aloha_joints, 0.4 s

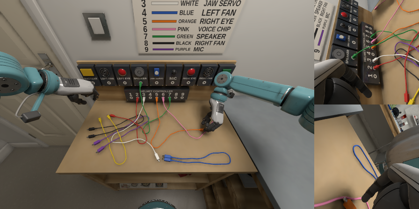R joints 92 40 -97 73 123 -97 -151, 472 -231 39, 2 33 -94, -100 7 0, 11, tips 15 28 125, 15 66 125, 7 43 74. L joints 64 67 -37 130 69 -74 -9, 490 267 196, 35 24 -91, -57 82 0, 11, tips 16 -29 124, 15 -66 126, 6 -43 74. Torso joints 238. Base. Head 0 46. Camera 178 0 493, 70 0 -72, 0 -100 0
[1.110, 1.173, -0.650, 2.264, 1.208, -1.289, -0.149, 0.11, 0.016, -0.029, 0.124, 0.015, -0.066, 0.126, 0.006, -0.043, 0.074, 1.612, 0.703, -1.696, 1.276, 2.148, -1.699, -2.643, 0.11, 0.015, 0.028, 0.125, 0.015, 0.066, 0.125, 0.007, 0.043, 0.074, 0.238, 0.000, 0.000, 0.000, 0.000, 0.801]

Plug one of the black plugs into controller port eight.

[1.110, 1.174, -0.650, 2.265, 1.208, -1.289, -0.149, 0.11, 0.016, -0.028, 0.124, 0.015, -0.066, 0.126, 0.006, -0.043, 0.074, 1.566, 0.688, -1.695, 1.244, 2.122, -1.670, -2.671, 0.11, 0.015, 0.028, 0.125, 0.015, 0.066, 0.125, 0.007, 0.043, 0.073, 0.238, 0.000, 0.000, 0.000, 0.002, 0.801]
